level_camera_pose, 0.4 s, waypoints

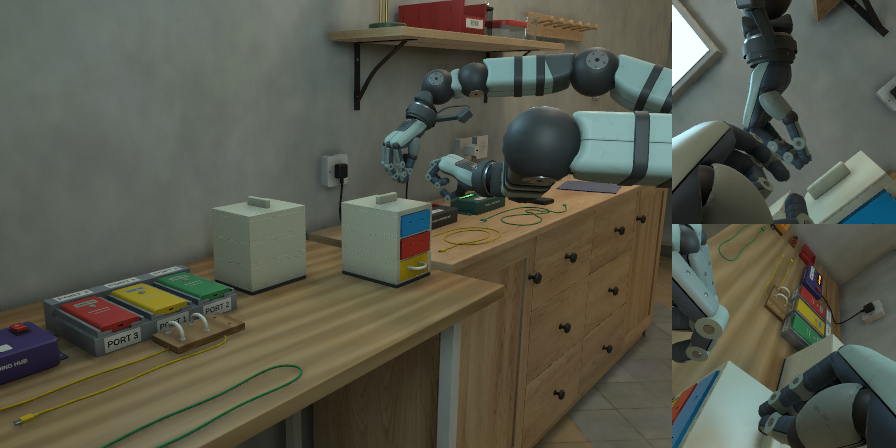R 133 186 1212, 0 100 0, -85 0 -53, 0, tips 11 35 104, 18 42 105, 3 41 105, -10 42 102. L 192 201 1156, -45 65 61, 54 74 -40, 6, tips 15 -26 90, 15 -53 91, 5 -37 62, -9 -34 56. Base. Camera 399, 0 23 97, 100 0 0
R533547553500600500415500447000t500500500i500500500m500500500r500500500 L548550539455565561554574460006t500500500i500500500m500500500r500500500 B500500500

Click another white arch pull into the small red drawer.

R532547552501600500415501447000t501503499i500498500m500499500r500501500 L546551539455565561553574460007t500501500i500501500 B559565453
